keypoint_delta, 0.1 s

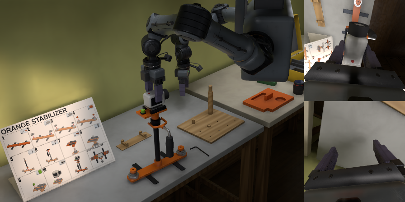R 115 945 1956, 0 100 0, -24 0 -97, 94. L -34 704 1414, 0 100 0, 57 0 -82, 50. Base. Camera 1049, -3 46 89, 100 6 0

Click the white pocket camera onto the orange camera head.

R500500500 L499502499494500509505500492 B500500500
